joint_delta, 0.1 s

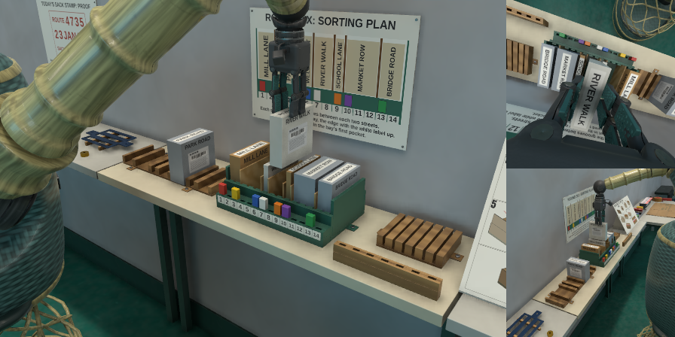R joints 142 34 45 104 -51 -74 30, 702 -171 272, 0 0 -100, -29 96 0, 35. Torso joints 510. Base. Camera 46 -1018 585, 50 77 -40, 83 -56 -3

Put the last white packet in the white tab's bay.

R495500491510491516505496 B500500500
